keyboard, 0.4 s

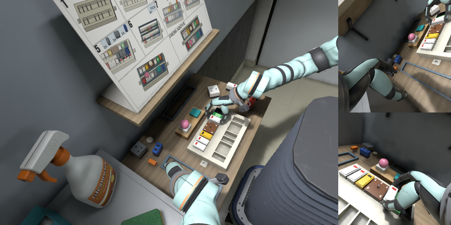R 100 611 421, -19 94 -29, -84 0 55, 38, tips 14 13 105, 19 63 105, 4 64 105. L -47 549 170, 0 100 0, 58 0 -81, 50, tips 13 -8 104, 17 -71 106, 4 -71 105. Base. Camera 671, -11 79 61, 99 14 0

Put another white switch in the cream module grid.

R> f9 x15 thumb 0 2 -1 index 0 -1 0 middle 0 -2 0 L> x1
